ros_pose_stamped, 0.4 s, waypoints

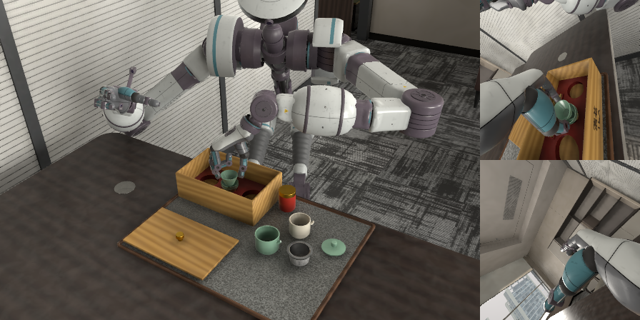R 707 -304 1149, 52 85 14, 75 -52 41, 119, tips 21 -14 152, 30 130 154, 6 130 155. L 615 -69 872, 13 4 -99, -24 97 1, 32, tips 21 -21 154, 22 -93 154, 9 -55 82. Camera 1836 263 1760, -81 -19 -55, -21 98 -4
right_pose: {position: {x: 0.7065, y: -0.3038, z: 1.1491}, orientation: {x: -0.491, y: -0.433, z: -0.722, w: 0.224}}
right_gripper: {position: 0.1190}
right_thumb: {thumb_x: 0.0213, thumb_y: -0.0136, thumb_z: 0.1519}
right_index: {index_x: 0.0299, index_y: 0.1296, index_z: 0.1536}
right_middle: {middle_x: 0.0057, middle_y: 0.1302, middle_z: 0.1545}
left_pose: {position: {x: 0.6151, y: -0.0687, z: 0.8718}, orientation: {x: -0.118, y: 0.991, z: 0.011, w: 0.068}}
left_gripper: {position: 0.0320}
left_thumb: {thumb_x: 0.0215, thumb_y: -0.0213, thumb_z: 0.1536}
left_index: {index_x: 0.0220, index_y: -0.0927, index_z: 0.1542}
left_middle: {middle_x: 0.0088, middle_y: -0.0547, middle_z: 0.0818}

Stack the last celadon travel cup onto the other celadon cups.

right_pose: {position: {x: 0.7061, y: -0.3041, z: 1.1495}, orientation: {x: -0.490, y: -0.433, z: -0.723, w: 0.224}}
left_pose: {position: {x: 0.6150, y: -0.0688, z: 0.8537}, orientation: {x: -0.118, y: 0.990, z: 0.006, w: 0.071}}
left_gripper: {position: 0.0171}
left_thumb: {thumb_x: 0.0225, thumb_y: -0.0276, thumb_z: 0.1523}
left_index: {index_x: 0.0226, index_y: -0.0872, index_z: 0.1536}
left_middle: {middle_x: 0.0088, middle_y: -0.0547, middle_z: 0.0817}
